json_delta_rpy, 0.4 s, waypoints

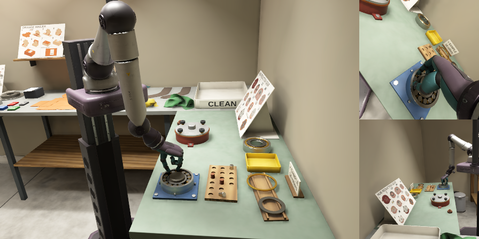R 378 106 904, 0 0 -100, 35 94 0, 12, tips 15 27 124, 16 65 125, 6 43 66, -10 41 59, -22 40 54. Base. Camera 1113 -409 1461, -74 56 -37, 62 78 -6

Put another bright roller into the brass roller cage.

{"arm": {"position": {"x": 4.8, "y": 10.9, "z": 19.5}, "rotation": {"roll": 0.0, "pitch": 0.1, "yaw": -0.5}, "grip": 0.11, "thumb": {"thumb_x": 0.6, "thumb_y": 3.8, "thumb_z": -0.7}, "index": {"index_x": -0.4, "index_y": 0.5, "index_z": -0.7}, "middle": {"middle_x": 0.0, "middle_y": 0.2, "middle_z": 8.0}, "ring": {"ring_x": 0.0, "ring_y": 0.2, "ring_z": 5.8}, "little": {"little_x": 0.7, "little_y": -1.0, "little_z": 5.5}}}
